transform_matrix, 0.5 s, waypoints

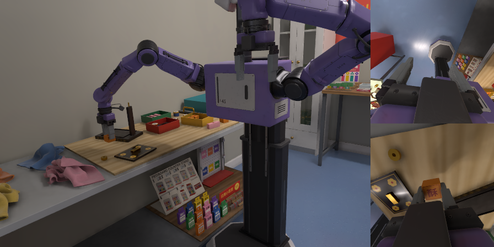R 430 -577 92, 0 -1 -100, 5 -100 1, 42. L 350 240 409, 0 0 -100, 0 -100 0, 94. Base. Camera 1031 665 510, -65 -71 -28, -72 69 -8
right matrix: 0.999 0.046 0.005 0.430 0.046 -0.999 -0.006 -0.577 0.004 0.006 -1.000 0.092; gripper: 0.042
left matrix: 1.000 0.000 -0.001 0.350 0.000 -1.000 0.001 0.240 -0.001 -0.001 -1.000 0.409; gripper: 0.094
base: 0.000 0.000 0.000

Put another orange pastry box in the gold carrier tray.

right matrix: 0.990 0.138 -0.004 0.416 0.138 -0.990 0.002 -0.491 -0.003 -0.003 -1.000 0.106; gripper: 0.032
left matrix: 1.000 0.000 0.000 0.350 0.000 -1.000 0.000 0.240 0.000 0.000 -1.000 0.409
